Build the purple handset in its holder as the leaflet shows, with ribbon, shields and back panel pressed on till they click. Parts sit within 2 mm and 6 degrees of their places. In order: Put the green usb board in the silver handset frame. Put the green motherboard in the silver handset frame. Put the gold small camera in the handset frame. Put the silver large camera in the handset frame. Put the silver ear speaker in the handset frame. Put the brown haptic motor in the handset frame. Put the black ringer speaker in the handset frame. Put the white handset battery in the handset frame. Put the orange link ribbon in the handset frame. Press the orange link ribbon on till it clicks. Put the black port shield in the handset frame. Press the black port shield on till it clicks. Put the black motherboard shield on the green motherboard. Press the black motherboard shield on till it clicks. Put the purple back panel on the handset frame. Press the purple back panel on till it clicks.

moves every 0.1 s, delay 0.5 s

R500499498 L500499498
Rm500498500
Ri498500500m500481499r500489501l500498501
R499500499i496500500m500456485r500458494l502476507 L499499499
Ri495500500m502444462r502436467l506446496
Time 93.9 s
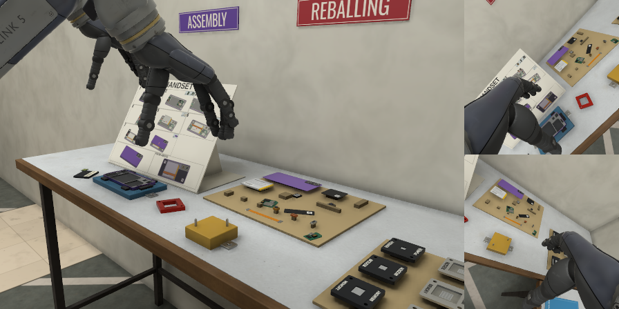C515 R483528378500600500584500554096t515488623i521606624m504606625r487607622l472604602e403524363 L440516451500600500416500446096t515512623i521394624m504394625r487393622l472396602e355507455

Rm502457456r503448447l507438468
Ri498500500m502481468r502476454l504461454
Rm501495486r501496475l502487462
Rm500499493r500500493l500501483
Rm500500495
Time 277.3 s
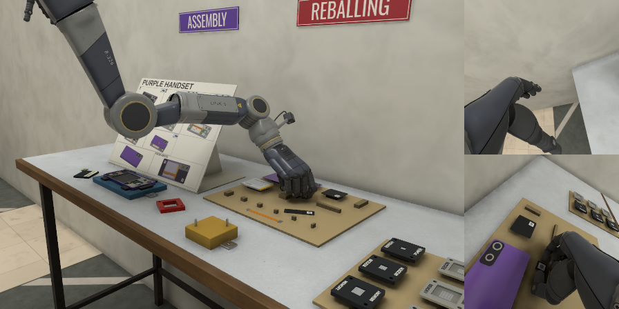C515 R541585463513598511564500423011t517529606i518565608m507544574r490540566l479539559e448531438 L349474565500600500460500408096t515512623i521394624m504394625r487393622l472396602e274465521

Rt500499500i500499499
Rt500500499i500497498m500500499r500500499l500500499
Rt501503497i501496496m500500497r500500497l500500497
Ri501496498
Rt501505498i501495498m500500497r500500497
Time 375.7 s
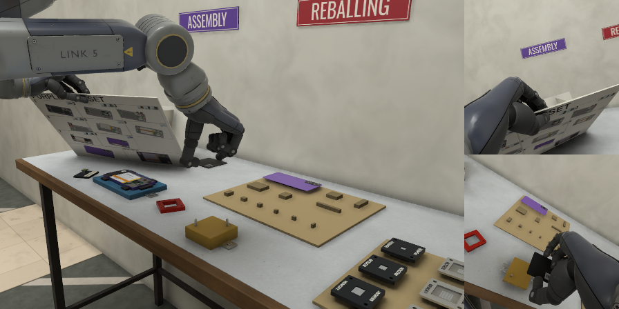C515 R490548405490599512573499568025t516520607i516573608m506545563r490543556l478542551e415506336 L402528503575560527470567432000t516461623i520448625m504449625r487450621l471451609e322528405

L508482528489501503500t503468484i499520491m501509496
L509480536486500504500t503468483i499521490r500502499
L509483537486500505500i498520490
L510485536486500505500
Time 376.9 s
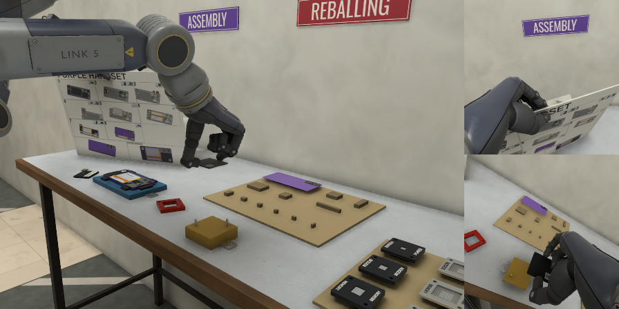C515 R491548405490599512573499568025t516520607i516573608m506545563r490543556l478542551e415506336 L410516527568573503465536414000t517460624i522448626m505449625r488451621l472452609e370534446

L527500493493506503500
Rt500505498i500496500r499500499 L529501487494508502500
L528501481495509502500
L520499484498506501500
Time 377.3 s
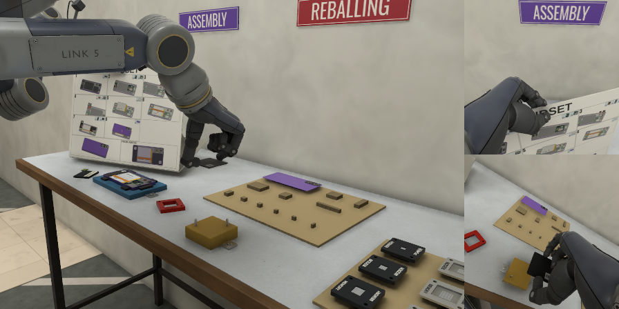C515 R491548406490599512573499568025t516520607i516573608m506545563r490543556l478542551e415506336 L417511538563576486461516409000t517460623i522447626m505450625r488451621l472452609e381524463

L507498493500502500500
Ri501495498 L500499498500501500500
L498499500
hold
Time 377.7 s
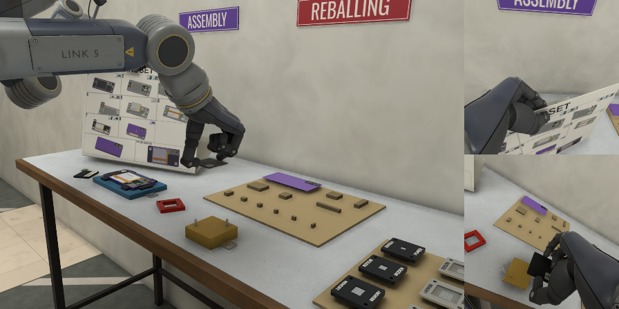C515 R491548406490599512573499568025t516520607i516573608m506545563r490543556l478542551e415506336 L430511535556577470452500412000t516460623i521448626m502450625r488451621l473453608e386519467

L506499497500502500500
L515499493500506500500
L523500489500509500500
L526501487500511499500
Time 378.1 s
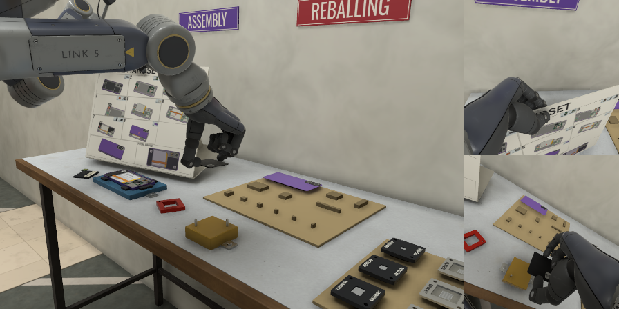C515 R491548405490599512573499568024t516520606i516574609m506545563r490543556l478542551e415506336 L436511531553577465447497415000t516460623i521447626m502450625r488451621l473452608e388518466

L524503486500510499500
L519504486500507500500t500469484i498522489
L512505490500504501500
L506506495499502501500
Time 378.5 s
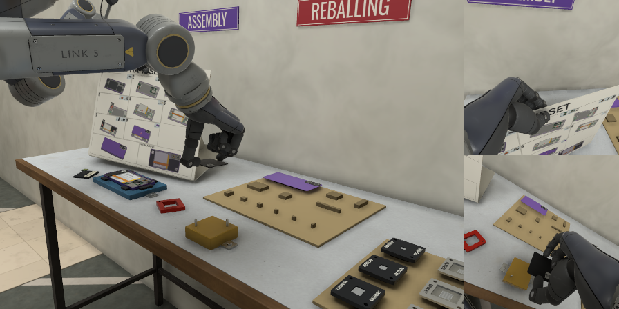C515 R491548405490599512573499568024t516520606i516574609m506545563r490543556l478542551e415506336 L439512530551577462444497417000t516460623i521448626m502450625r488451621l473452608e388517466

L504506500r500501500
L504506504498501501500
L506507508497501502500
L509509511496500504500
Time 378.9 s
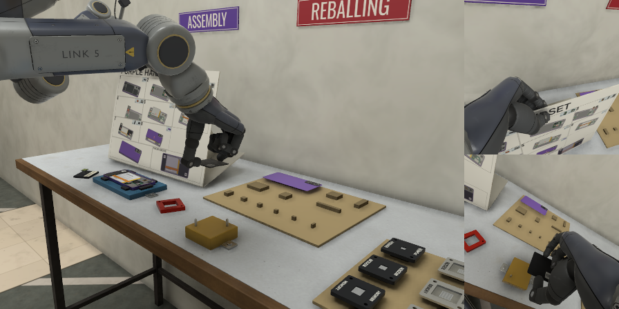C515 R491548405490599512573499568024t516520606i516574609m506545563r490543556l478542551e415506336 L449513525546577456433497426000t516460623i521448626m502450625r488451621l473452608e391516466

L511511514496500505500
L512512515495500505500
L511512513495500504500
L508511510496499504500t498470484i498523488m503509495
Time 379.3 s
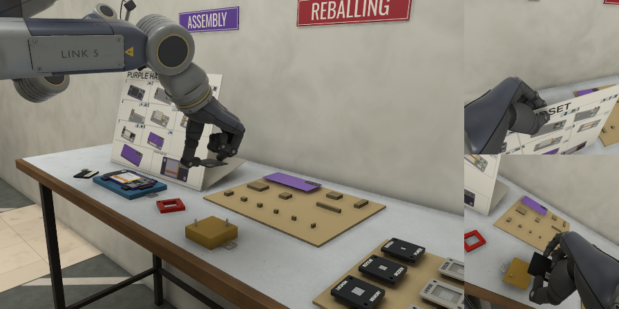C515 R491548405490599512573499568024t516520606i516574609m506545563r490543556l478542551e415506336 L452516524543577453431495428000t516460623i521448626m502450625r487451621l473452608e391515466

L505509506
L502507502499500502500
L500505500
L499504498499500501500m499508495
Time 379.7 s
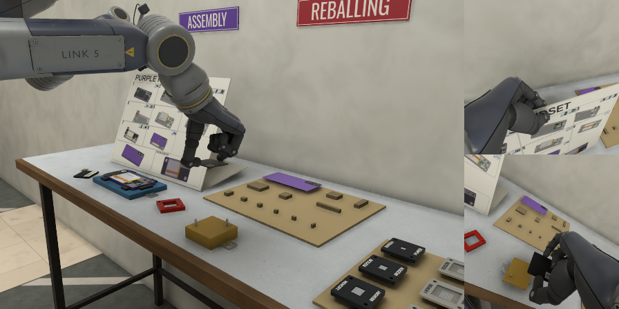C515 R491548405490599512573499568024t516520606i516574609m506545563r490543556l478542551e415506336 L458519530539576448431486429000t516460623i521447626m502450625r487451621l473452608e393508473

L498503498
hold
hold
hold
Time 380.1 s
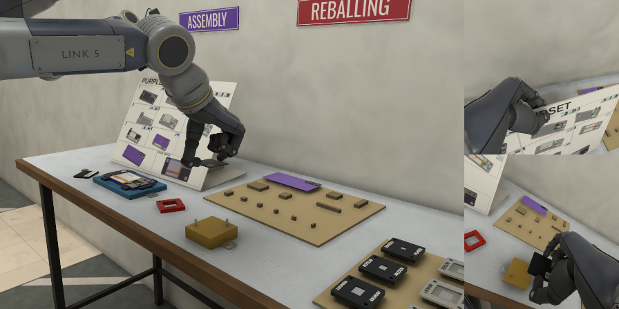C515 R491548405490599512573499568024t516520606i516574609m506545563r490543556l478542551e415506336 L461521534536575445432481429000t517459623i521447626m506450625r487451621l473452608e394503477

L498504498t498473487i498522490m500508496
Lt498487495i499510496m500504498
Lt500501500i500499500m500499500r500499500
Lt500502500i500498500m500498500r500498500l500498500
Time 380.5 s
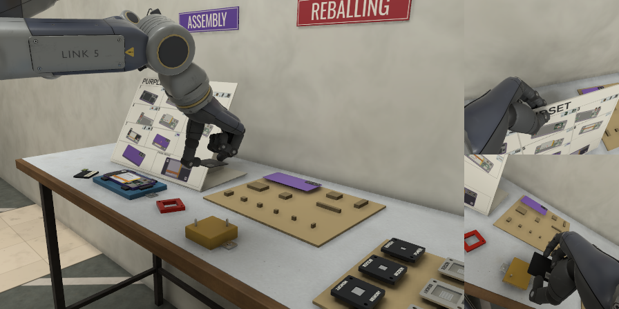C515 R491548405490599512573499568024t516520606i516574609m506545563r490543556l478542551e415506336 L461521534536575445432480429000t517459623i521447626m505449625r487451621l473452608e394502477

Lt499503500i500498500m500497500r500497500
Lt499504500i500497500m500497500r500496500l499496500
Lt499510500i500490499m500489500r500488500l499485501
Lt499518501i500482498m500482500r500478501l499480501
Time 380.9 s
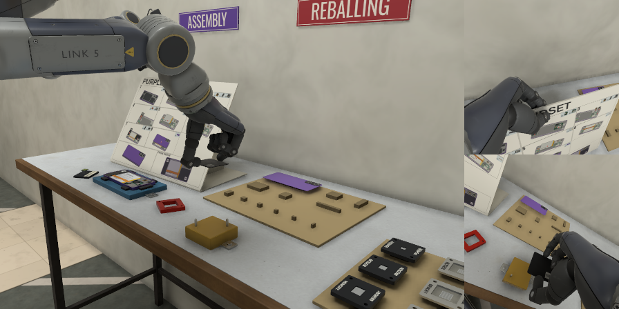C515 R491548405490599512573499568024t516520606i516574609m506545563r490543556l478542551e415506336 L461522534536575445432480429000t517459623i521447626m505449625r487451621l473452608e394502477

Lt499514501i500479497m499484500r500481500l500479501
Lt499509501i500488499m499490500r500488500l500488500
Ri501494497 Li500498500m499496500l500492500
Li500504501
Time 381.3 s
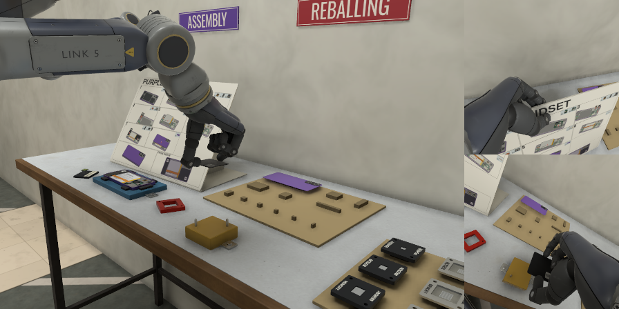C515 R491548405490599512573499568024t516520606i516574609m506545563r490543556l478542551e415506336 L461523534535575444432480429003t517463623i521443627m505446625r487448621l473450608e394503477

hold
L499492503
L498482509
L494470513
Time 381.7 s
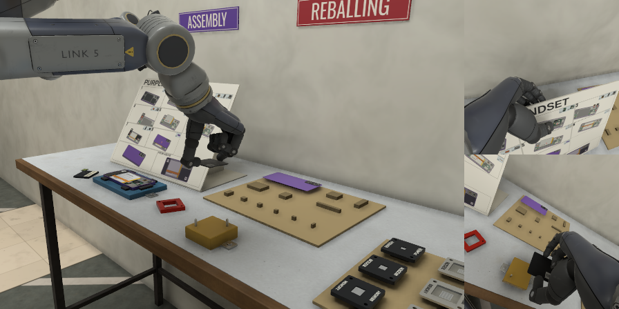C515 R491548405490599512573499568024t516520606i516574609m506545563r490543556l478542551e415506336 L461523534535575444432480429038t515478624i521422624m505428625r487428621l472428610e394503477

L489461514
L482457509503500502500
L474458502508500504500
L466464496510500506500e500499500
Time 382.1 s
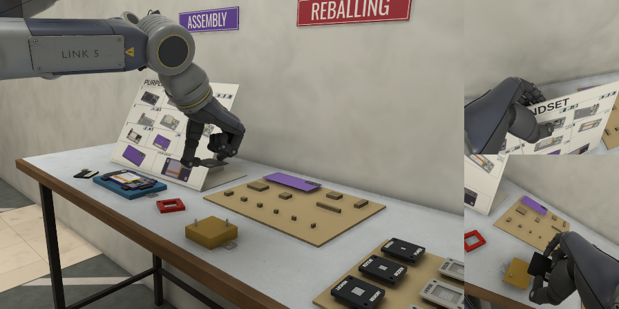C515 R491548405490599512573499568024t516520606i516574608m506545563r490543556l478542551e415506336 L461522534535575444432480429038t515479625i521426625m504427625r487427621l472424609e394502478

L459472493510500507500
L455481493511500507500
L451488495511500507500
L450491495510501507500
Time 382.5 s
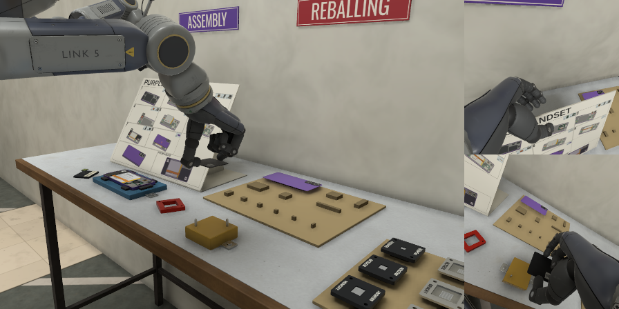C515 R491548406490599512573499568024t516520606i516574608m506545563r490543556l478542551e415506336 L457506540535576446432480429038t515479625i521426625m504427625r487427621l472424609e394493484

L450493495510501507500
L456494496509500506500e479511507
L464495497508500505500e460512516
L469496497506500505500e447511519
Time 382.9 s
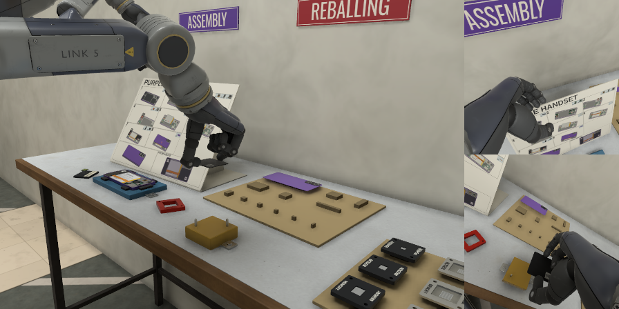C515 R491548405490599512573499568024t516520606i516574608m506545563r490543556l478542551e415506336 L440494539527587460435486425038t515479625i521426625m504427625r487427621l472424609e392495484

L467497496506500505500e444507517
L459495495508500506500e440503514
L454495494509500507500e439501510
L454494494509500506500e445498505
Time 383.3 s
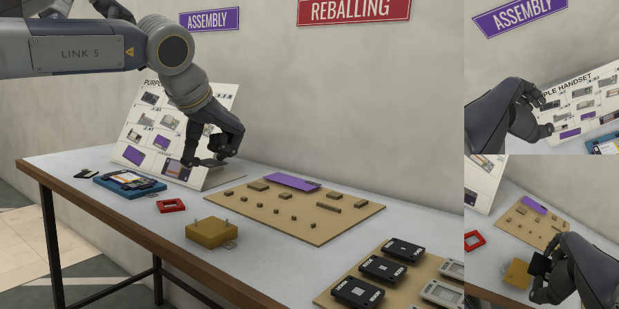C515 R491548405490599512573499568024t516520606i516574608m506545563r490543556l478542551e415506336 L419491538519595474436492424038t515479625i521426625m504427625r487427621l472424609e385500486

L458494495508500506500e455497501
L466495496507500505500e465497498
L477497497505500504500e475498498
L489498499
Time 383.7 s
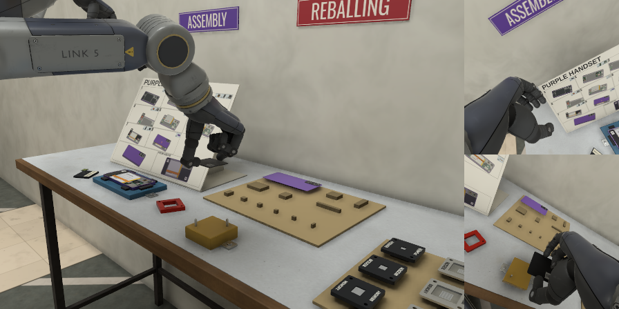C515 R491548406490599512573499568024t516520606i516574608m506545563r490543556l478542551e415506336 L403489537510598485437495423038t515479625i521426625m504427625r487427621l472424609e361504493

L497499499
hold
hold
hold
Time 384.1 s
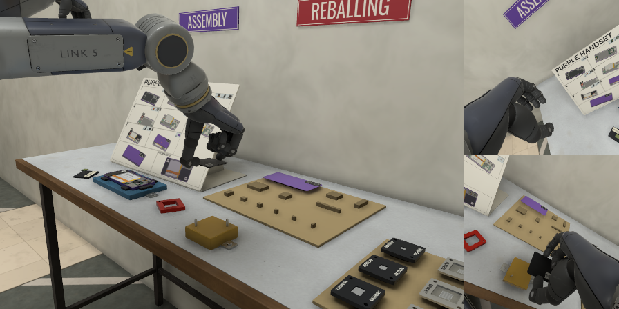C515 R490548405490599512573499568024t516520606i516574608m506545563r490543556l478542551e415506336 L386487535502600497437499422038t515479625i521426625m504427625r487427621l472424609e340503494

L500499499
L500498498
hold
hold
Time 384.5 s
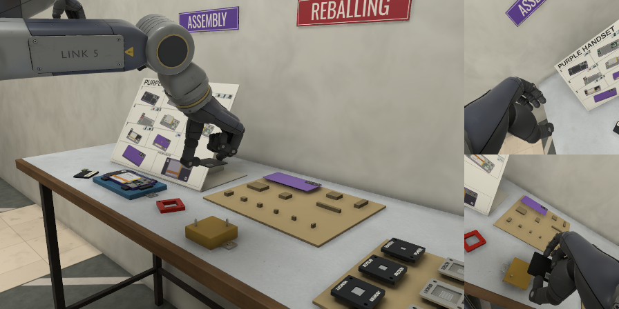C515 R490548406490599512573499568024t516520606i516574608m506545563r490543556l478542551e415506336 L382487535500600500437500422038t515479625i521426625m504427625r487427621l472424609e337503494

hold
R491503510
R482507522
R475509532
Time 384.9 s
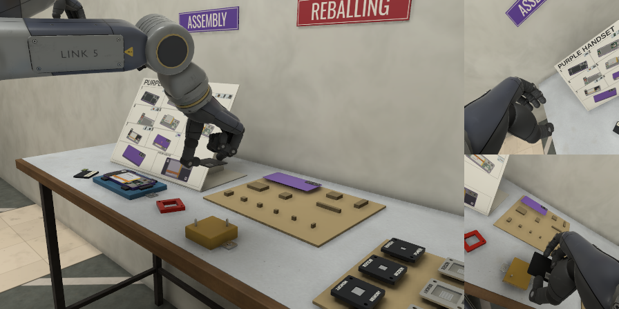C515 R490548405490599512573499568024t516520606i516574608m506545563r490543556l478542551e415506336 L382487535500600500437500422038t515479625i521426625m504427625r487427621l472424609e337503494

R471511536
R470511538501500501500
R470511538
R469511538501499500500
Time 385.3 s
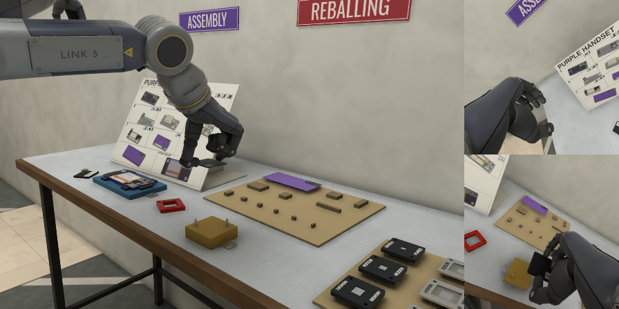C515 R489549407490599512573499568024t516520606i516574608m506545563r490543556l478542551e414506336 L382486535500600500437500422038t515479625i521426625m504427625r487427621l472424609e337503494

R469511539501499500500
R470511539
R470511539501499501500e511517513
R469511539e515519513
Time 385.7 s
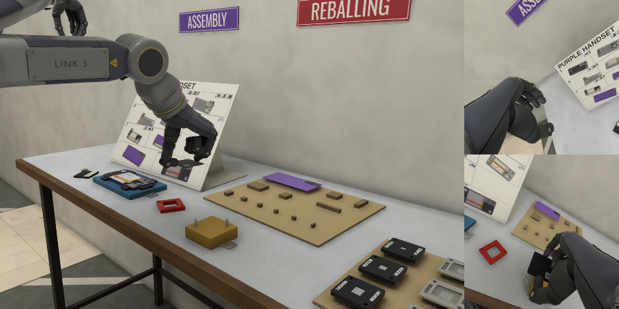C515 R477554423490599513573499568024t516520606i516574608m506545563r490543556l478542551e410510342 L382487535500600500437500422038t515479625i521426625m504427625r487427621l472424609e337503494

R471510536
R483506521501500500500
R494502506
hold
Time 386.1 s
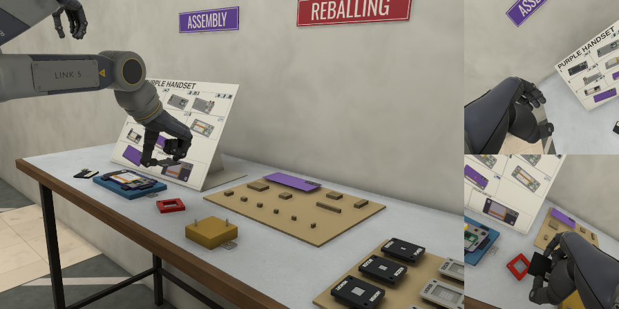C515 R464559440489599513573499568024t516520606i516574608m506545563r490543556l478542551e408515350 L382486535500600500437500422038t515479625i521426625m504427625r487427621l472424609e337503494

hold
hold
hold
R501500499
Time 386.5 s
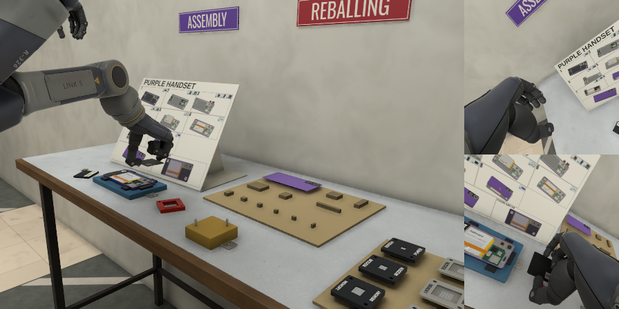C515 R453563455489598514573498569024t516520606i516574608m506545563r490543556l478542551e413522356 L382487535500600500437500422038t515479625i521426625m504427625r487427621l472424609e337503494

hold
R501500498
hold
hold
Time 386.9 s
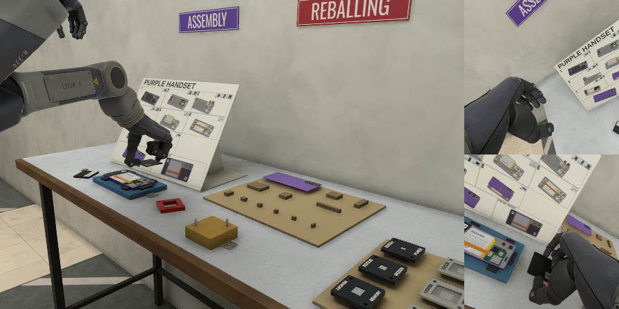C515 R453563455489598515573498569024t516520606i516574608m506545563r490543556l478542551e413522355 L382486535500600500437500422038t515479625i521426625m504427625r487427621l472424609e337503494

hold
R495504507
R488509516
R483514523
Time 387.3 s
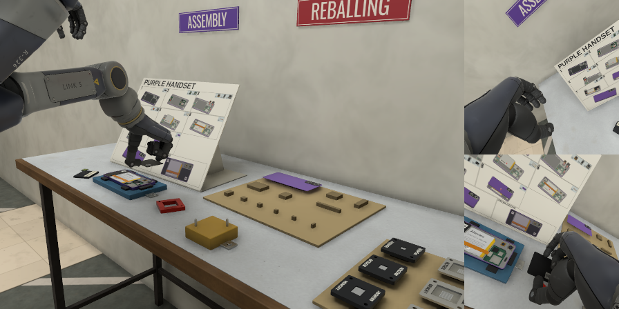C515 R453563455489598515573498569024t516520606i516574608m506545563r490543556l478542551e413522355 L382487535500600500437500422038t515479625i521426625m504427625r487427621l472424609e337503494

R480517527
R480519526501499501500
R482520523
R486520517
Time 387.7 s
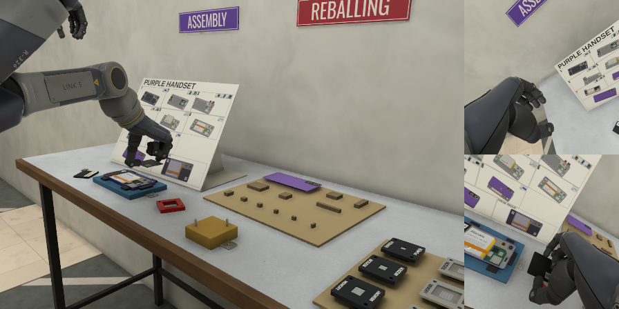C515 R452564456489598515572498569024t516520606i516574608m506545563r490543556l478542551e413522356 L382486535500600500437500422038t515479625i521426625m504427625r487427621l472424609e337503494

R490518511501500500500
R494513505
R498507501
hold
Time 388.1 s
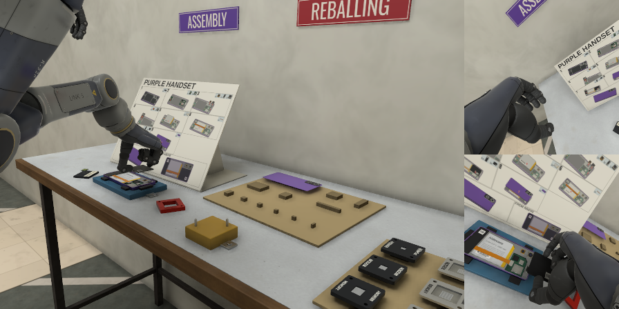C515 R444571468488598515572498569024t516520606i516574608m506545563r490543556l478542551e418528364 L382487535500600500437500422038t515479625i521426625m504427625r487427621l472424609e337503494

R501500498
hold
hold
R500501499502499502500
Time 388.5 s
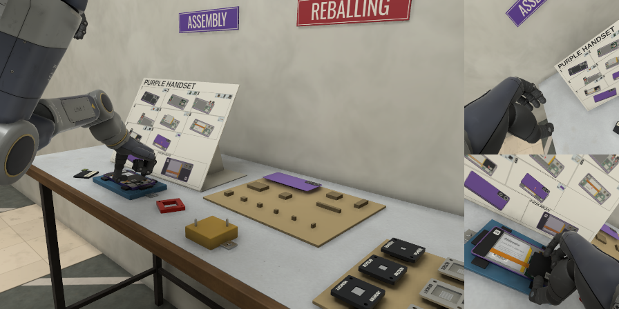C515 R439579474488598515572498569024t516520606i516574608m506545563r490543556l478542551e421531368 L382487535500600500437500422038t515479625i521426625m504427625r487427621l472424609e337503494

R500502499503498503500
R501502499502498502500
R501502499
R501502499
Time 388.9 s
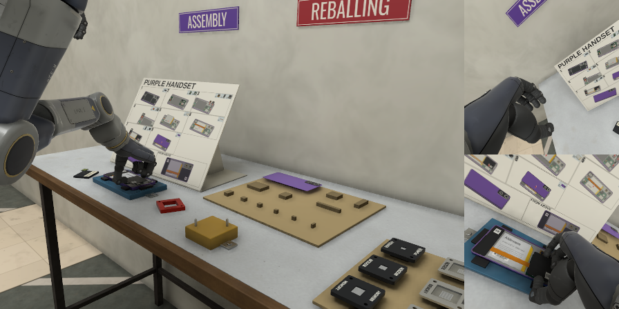C515 R439579473488598516572498569024t516520606i516574608m506545563r490543556l478542551e421531368 L382486535500600500437500422038t515479625i521426625m504427625r487427621l472424609e337503494

R501501499
hold
R500500499
hold
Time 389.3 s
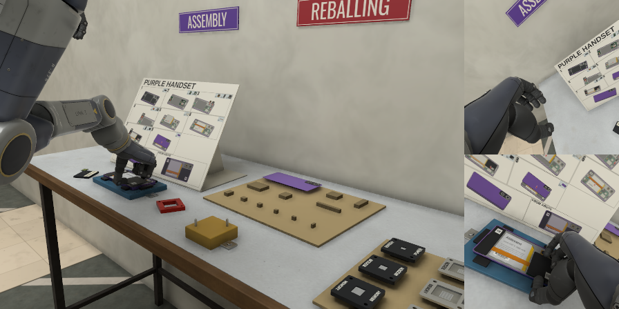C515 R439580474485597518570498571024t516520606i516574608m506545563r490543556l478542551e420530367 L382487535500600500437500422038t515479625i521426625m504427625r487427621l472424609e337503494

hold
Rt500503500i500496499
Rt500501500i500498500
Rt500499500i500501500
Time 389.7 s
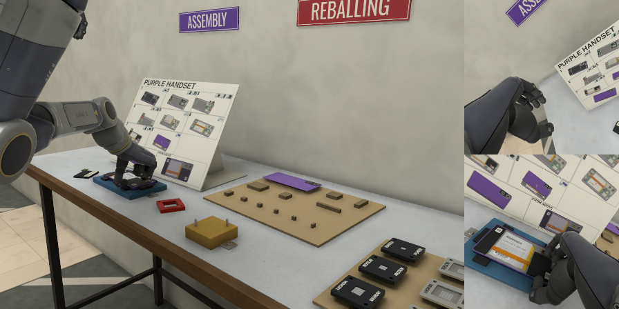C515 R439581474485597518570498571024t517520606i517574608m506545563r490543556l478542551e420530367 L382487535500600500437500422038t515479625i521426625m504427625r487427621l472424609e337503494

Rt500498500i500503500
Rt498496500i500504499
Rt498496501i499504500
Rt498496501
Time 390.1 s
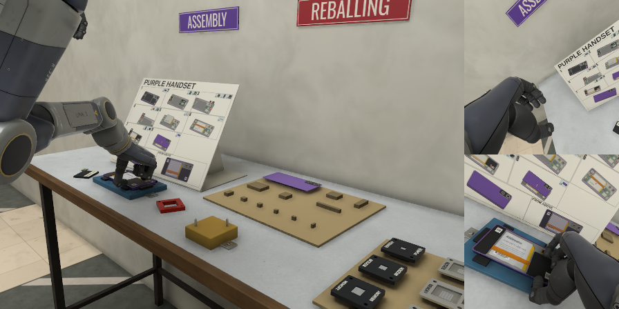C515 R439581474485597518570498571024t517520606i516574608m506545563r490543556l478542551e420530367 L382486535500600500437500422038t515479625i521426625m504427625r487427621l472424609e337503494

Rt500497501
Rt501499500m500499505r500498504l500498504
R500498498m500500506r500499504l500499503
R501496498m500500506r500498507l501498506
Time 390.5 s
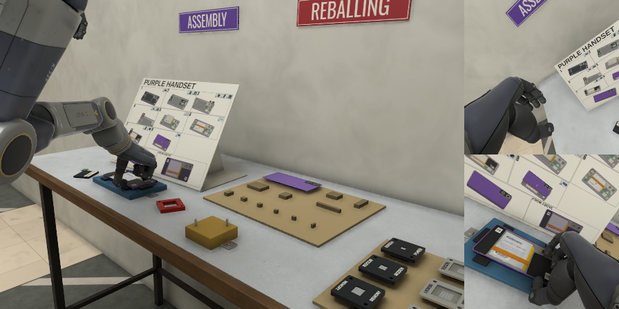C515 R439581474485597518570498571027t516518606i516576608m506545563r490543556l478542551e420530367 L382487535500600500437500422038t515479625i521426625m504427625r487427621l472424609e337503494

R505493495499500500500m500500506l501500503
R509490491498500499500t500504499i500496500m500499506r500499506l501499505
R512490488497500498500t501505499i501495500m500499504
R513493487496500498500
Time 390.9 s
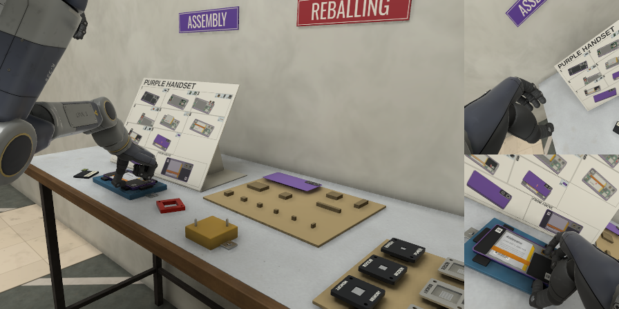C515 R439581474485597518570498571032t515515608i516578608m506545564r490542556l478541552e420530367 L382487535500600500437500422038t515479625i521426625m504427625r487427621l472424609e337503494

R508497491497500499500t501505500i501495500
hold
hold
Rt500499500
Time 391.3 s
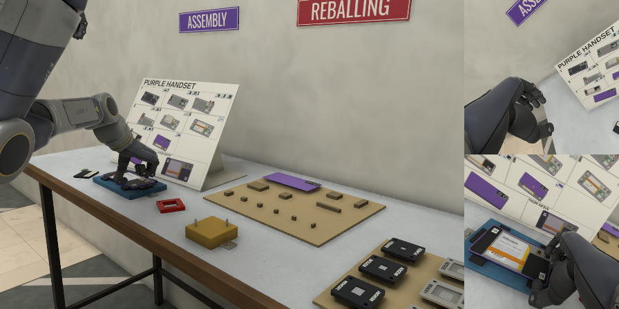C515 R441578472486598516570498571031t516515607i516578608m506544572r490540564l478540557e420530366 L382487535500600500437500422038t515479625i521426625m504427625r487427621l472424609e337503494

R499500500t500499500i500497500
R492501508t500501500i500495500
R486502515500500499500t500504500i500495500
R490502511t500505500i500495500
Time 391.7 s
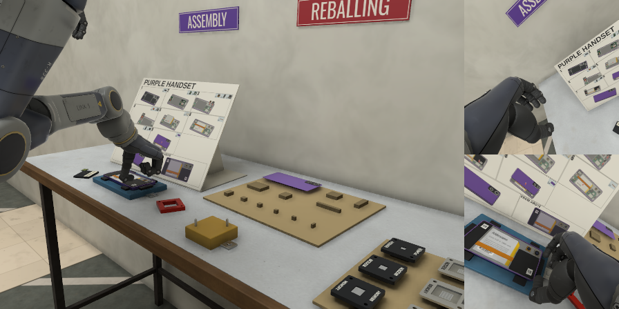C515 R445577468487598513570500571021t517521607i517571608m506544574r490540566l479539559e419529365 L382486535500600500437500422038t515479625i521426625m504427625r487427621l472424609e337503494

R496501503500500500500t501505500i501495500
R500501499i501495500
R500501499t501503500i501495500
R500502499t500503500i500495500
